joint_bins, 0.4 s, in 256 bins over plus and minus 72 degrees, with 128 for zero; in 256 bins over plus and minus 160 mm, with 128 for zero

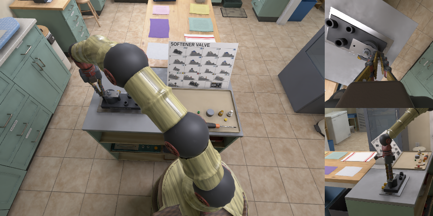R joints -27 39 17 65 0 60 -161, 682 335 128, 0 0 -100, -14 99 0, 8. Torso joints 266. Camera 44 174 861, 49 -17 -86, -32 -95 0

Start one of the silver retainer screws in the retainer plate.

128 128 128 128 128 128 128 13 128
